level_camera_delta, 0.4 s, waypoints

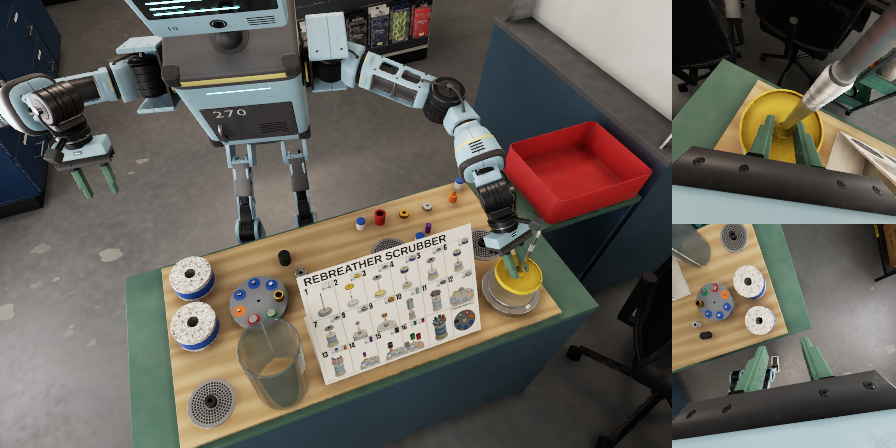R -571 710 689, 6 97 -25, -97 0 -22, 46. L 418 962 604, 35 77 -53, -83 -1 -56, 27. Base. Camera 1084, -4 78 62, 100 5 0

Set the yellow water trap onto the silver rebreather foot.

R500500500 L500556501500500500490 B500500500
